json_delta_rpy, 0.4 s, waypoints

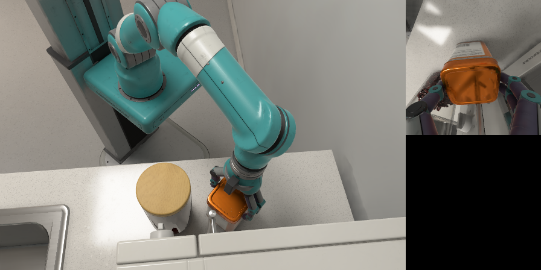R 509 -155 112, 1 -18 -98, 100 -3 1, 75, tips 0 -47 122, 10 42 122, -10 43 124. Camera 580 -340 714, -30 37 -88, 76 65 1

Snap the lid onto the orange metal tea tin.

{"arm": {"position": {"x": -0.1, "y": 0.0, "z": -0.4}, "rotation": {"roll": 0.2, "pitch": 0.7, "yaw": -0.1}, "grip": 0.59, "thumb": {"thumb_x": 0.0, "thumb_y": -1.1, "thumb_z": 0.0}, "index": {"index_x": 0.0, "index_y": 1.1, "index_z": 0.1}, "middle": {"middle_x": 0.0, "middle_y": 1.1, "middle_z": 0.0}}}
